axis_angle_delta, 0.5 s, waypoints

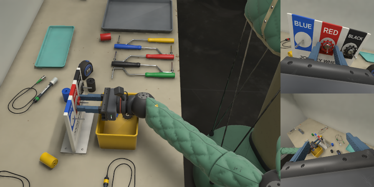R 621 -269 1369, 75 53 -40, 57 -82 -3, 110. L 817 98 943, 97 -25 0, -25 -97 0, 40. Camera 782 883 1762, -15 -69 -71, -98 21 0

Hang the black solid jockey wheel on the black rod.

right position: 0.0 0.0 0.0
left position: 0.0 0.0 0.0; gripper: 5.5
